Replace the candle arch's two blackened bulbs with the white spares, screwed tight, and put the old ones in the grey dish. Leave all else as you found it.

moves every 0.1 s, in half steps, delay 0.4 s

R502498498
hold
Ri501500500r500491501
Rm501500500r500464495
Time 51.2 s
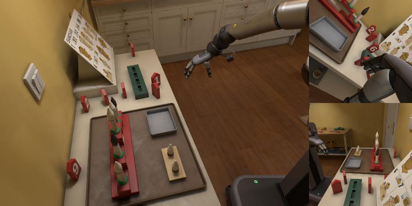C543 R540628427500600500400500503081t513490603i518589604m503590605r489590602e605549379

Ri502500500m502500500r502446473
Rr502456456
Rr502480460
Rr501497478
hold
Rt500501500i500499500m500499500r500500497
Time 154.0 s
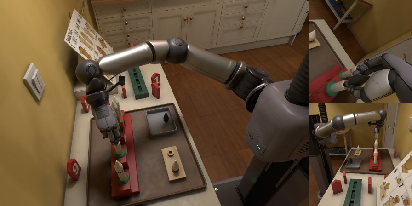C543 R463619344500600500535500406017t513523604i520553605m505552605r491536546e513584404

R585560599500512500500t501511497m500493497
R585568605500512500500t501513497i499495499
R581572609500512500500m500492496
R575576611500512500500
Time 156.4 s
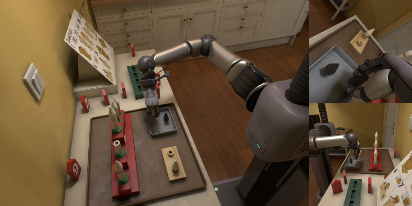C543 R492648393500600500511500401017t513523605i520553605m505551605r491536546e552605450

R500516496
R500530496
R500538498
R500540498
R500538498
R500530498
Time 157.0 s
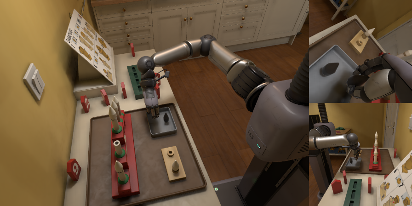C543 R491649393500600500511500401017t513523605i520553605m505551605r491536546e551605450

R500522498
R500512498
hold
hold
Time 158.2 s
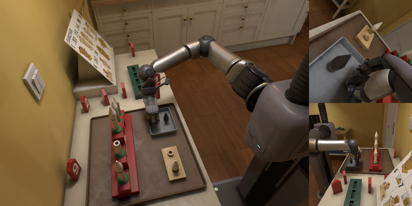C543 R491658393500600500511500401017t513523604i520553605m505552605r491536546e551606449

R502480498t500494500i500507500m500509500r500499502
R504462496t500496500i500506500r501498505
R508446494r501498506
R530436484i500502500r500498506
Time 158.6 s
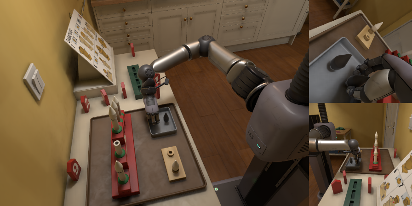C543 R491658393500600500512500401021t512521604i520554605m505553605r491536546e550605449

R554434470r500499504
R580432453r500500503
R597432437
R601434417500502500500
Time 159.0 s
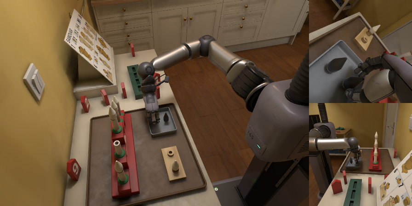C543 R492654393500600500513500401033t512516604i520561605m505561605r492535551e551605450

R599438403
R587448385
R571458371
R545472358
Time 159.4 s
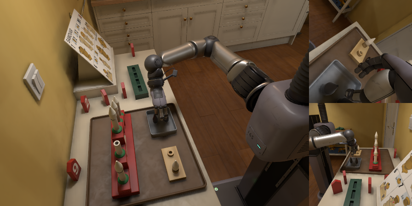C543 R501643387500600500513500401034t512516604i520562605m505562605r492534555e556607451

R519488352e397414443
R491510354e385416423
R469528362e385430411
R457540382e399450411
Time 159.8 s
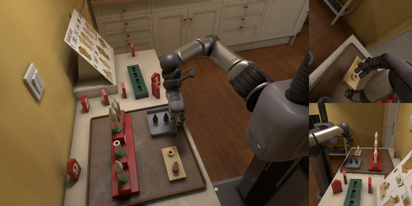C543 R515635371499600501512501401034t512516604i520562605m505562605r492534555e554605451

R455546406e417470419
R463540434e442486443
R470532458
R482520476
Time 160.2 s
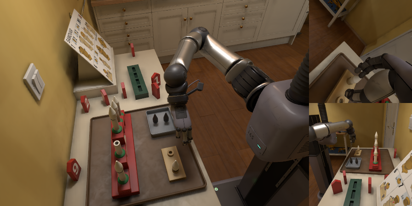C543 R516634350500600501512501401034t512516604i520562605m505562605r492534555e538592441

hold
hold
hold
hold
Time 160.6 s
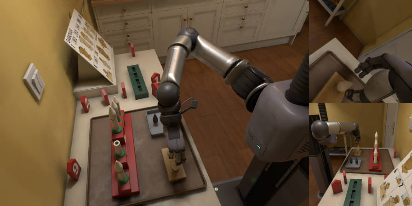C543 R510641338500600500512500401034t512516604i520562605m505562605r492534555e527588430

R500508498t500501500
R502516500500502500500t501506500i499498500m500498500
R502530500t500501500i500501500m500500501
R502540500t500505499i500498500m500497499
R500546498t500498500i500500501m501500500
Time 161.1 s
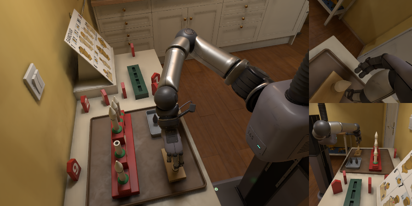C543 R509642337500600500512500401034t512516604i520562605m505562605r492534555e526588429

R500548498m500500499
R500542498m500501500
R502532498t500499500i500500499
R502520498
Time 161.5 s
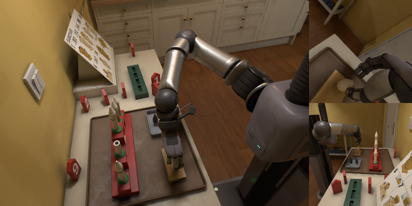C543 R509646337500600500511500401030t513519604i520561605m505561605r492534555e525589429

R502510498
hold
hold
hold
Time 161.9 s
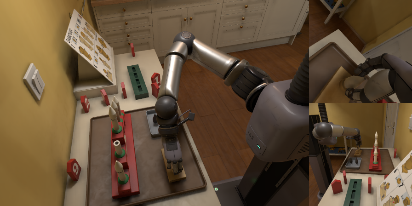C543 R509652337500600500511500401031t513518604i520561606m505561605r492534555e524590428

Rt500504500i500497500m500497500
R500500500502498500500i500496500m500496500
Rt500504500m500496500
Rt500504500i500496500m500496500
R502498498500498500500i500497500m500496500
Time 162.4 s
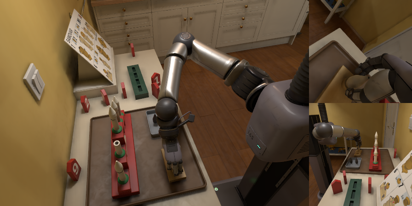C543 R509654337500600500511500401031t513518604i520561605m505561605r492534555e524591428

R502498498500496500500t500503500i500496500m500496500
Rt500501500i500496500m500496500
Rt500499500i500496500m500501500
R502494498500496500500t500503499i499500500m500499500
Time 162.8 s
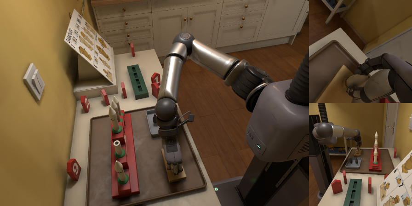C543 R509654337500600501512501401021t513523604i520556605m505556605r492534555e524591428

R500484498500494500500t501510497i499499499m500497498r500500498
R498468498500492500500t501512497i499498499m500495498
R492452500500490500500t500508498i500497499m500496499r500500497
R476434502500490500500t500508498i500496499m500496499
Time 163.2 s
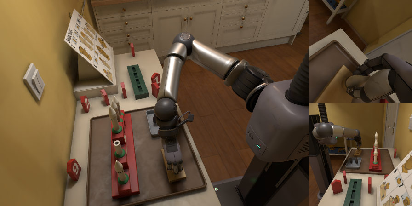C543 R509654337500600500513500401019t513522605i520553605m505554605r492534555e523591428

R460420506500490500500m499495498r500500498e500492496
R440410507500488500500t500509498i499495499r500500498
R424402509500488500500r500500498
R410400511500488500500m500495498r500500498
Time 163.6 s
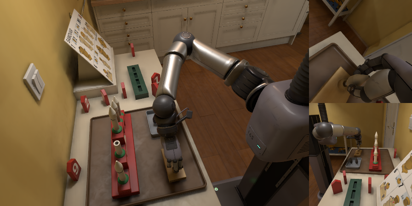C543 R508649337500600500518500402017t513525604i520554605m506554605r492534553e524590428

R402400513500488500500t501510497r500500498
R396406513500488500500t501511497i500495498m500494498r500501498
R390412515500488500500t501512497i500494498r500501498
R386426515500488502500t501513497
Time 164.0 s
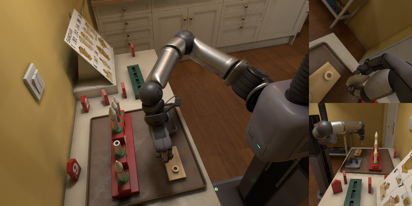C543 R499636338500600500523500403017t513525604i519554605m505554605r492534550e523588427

R386442515500490502500r500501499
R396464513500490502500
R412484511500490500500
R436500507500490500500
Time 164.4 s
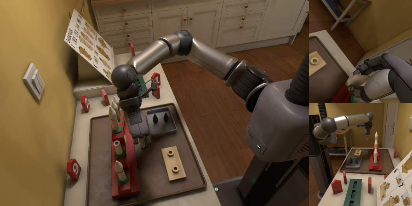C543 R482622341500600501529500404016t513525604i520553605m505554605r492535548e520585420

R458508506500492500500
R478508502
hold
hold
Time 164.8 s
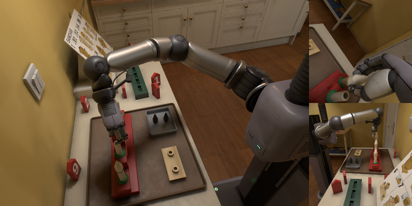C543 R467616343500600500535500406016t513525604i520553605m505554605r492536547e514584408

hold
hold
R502502498
R502506498
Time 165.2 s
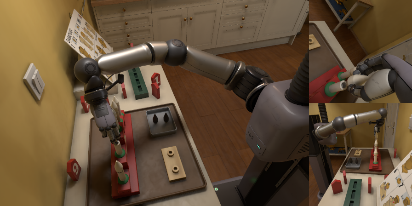C543 R462617343500600500538500407016t513525604i520553605m505554605r492536547e512585403

R502512500
R502516500e498514506
R502516498
R502516498
R502512498
R502510498
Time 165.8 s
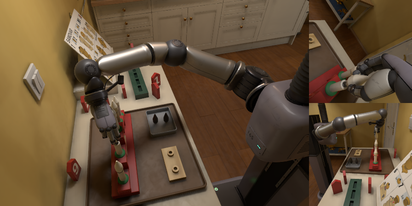C543 R462619344500600500538500407016t513525604i520553605m505554605r492536547e512585403

hold
R502504498
hold
hold
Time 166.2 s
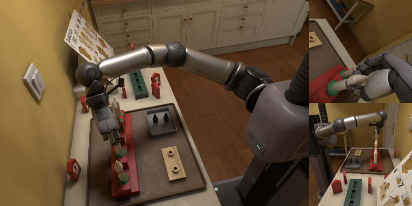C543 R462621344500600500538500407016t513525604i520553605m505554605r492536547e512587404

R502500498500510502500
R502502498500524502500
R502502500500546500500
R500502500500568500500
R502502502500596500500
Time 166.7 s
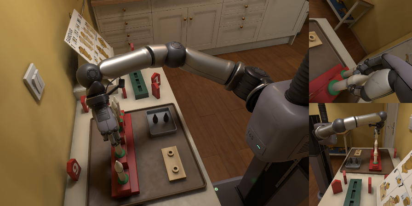C543 R462622344500600500537500407016t513525604i520553605m505554605r492536547e512588404

R502502502500620500500e551464574
R504502500500634500500
R504502500498642502500i498493498m500493497
R504502498496644502500
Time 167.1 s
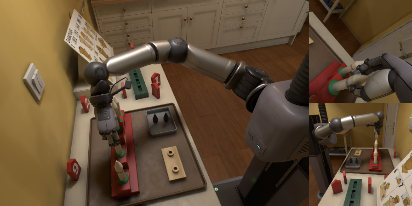C543 R462622344500600501514501401016t512525604i521554605m505554605r492536547e514586409

R504502498496644502500e550396466
R504502498496644502500
R504502498498646502500e533402404
R502502498500648504500
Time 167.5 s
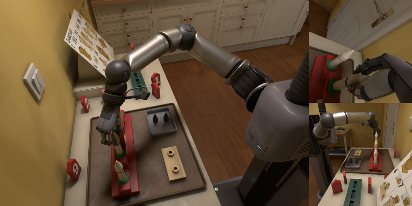C543 R462622344500600502448502415016t513526604i520554605m505554605r492536547e522579418

R502502498500648504500
R502502498502648504500e503458358
R502502498502648504500
R502502498502648502500
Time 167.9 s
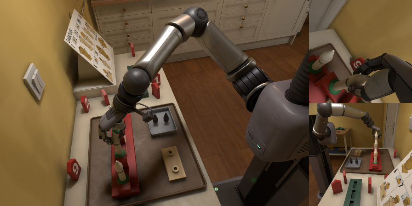C543 R463622343502600500404502473016t512526604i520554605m505554605r492536547e529563411

R502502498502646502500e473528372
R502502498502640502500
R502502498502628502500
R502502498502606500500
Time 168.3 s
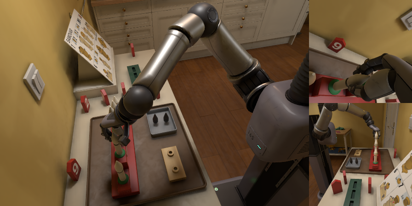C543 R463622343501600500412501548016t512526604i520554605m505554605r492536547e530555391

R502502498500582500500
R502502498500552500500t503513496m500494498
hold
hold
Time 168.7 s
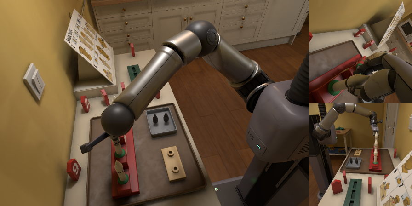C543 R462622343500600500465500594016t512525604i520553605m505553605r492536547e526559373

hold
hold
hold
R502502500500496500500t501506498i499496499m500497499
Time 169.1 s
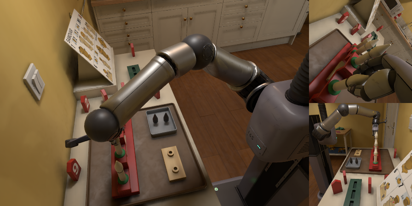C543 R462622343499600500493500600016t513525604i520554605m505554605r492536547e523565366

R502502500500486500500t500501500i500499500m500499500
R502502498500464500500t500499500i500502500m500502500e508482524
R502502498500440500500t500498500i500503500m500503500
R502500498500408498500t500497500i500504500m500504500
R504496498500382500500t500495500i500505500m500505500r500499502e533446582
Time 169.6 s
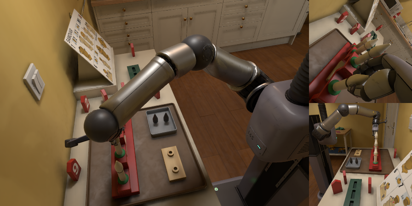C543 R462622343499600500493500600017t513525604i520554605m505554605r492536547e523565366

R506494498502364500500i500503500r500499504
R506494498500356500500i500502500r500499504e529464624
R506496498500352500500r500499505
R506496498500352500500r500499504e511508644
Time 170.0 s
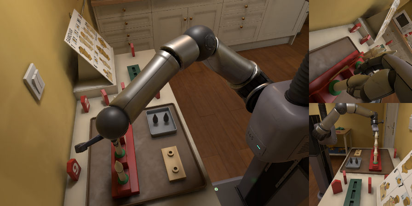C543 R462623343500600500462500592023t513522605i520557605m505557605r492536547e525561370

R504496498500350500500r500499503
R504496498500352500500r500500502
R502498500500354502500e483580630
R500498502500356502500
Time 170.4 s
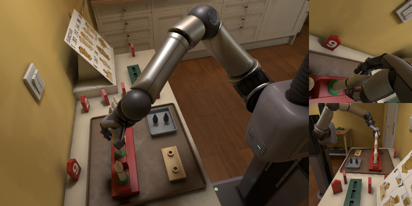C543 R463622343500600500409500541029t513519605i520560605m505560605r492534553e530555387

R498498504498356502500
R496496504498358502500
R496498502498356502500
R498498500498354502500
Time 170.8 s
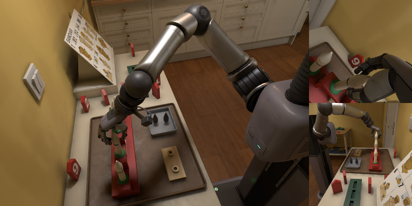C543 R463622343501600501406501465029t513518605i520560605m505560605r492534555e529561408

R500498498498358502500e440572455
R500498496496368502500
R502498494496392500500
R502500494496416500500
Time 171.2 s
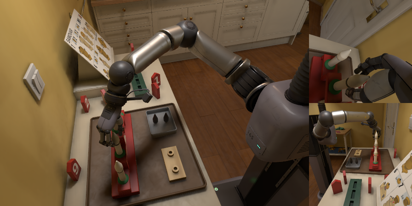C543 R463622344501600502454502411029t513518605i520560605m505560605r492534555e523576418

R504498496498446500500
hold
hold
hold
